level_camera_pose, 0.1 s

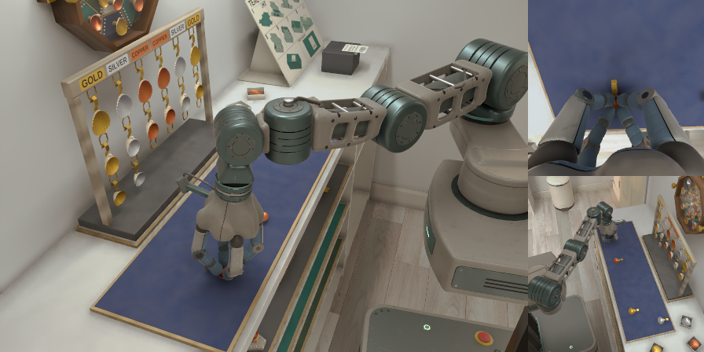R -79 595 586, -13 99 -3, 95 13 28, 11, tips 0 -16 157, 15 0 156, 0 14 156, -15 0 157. Base. Camera 631, -1 57 82, 100 2 0
R480649396487599497595513528011t500500500i500500500m500500500r500500500 B500500500

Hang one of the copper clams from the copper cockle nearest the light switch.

R479645399485599497595515528000t500507497i490500495m500490495r511500494
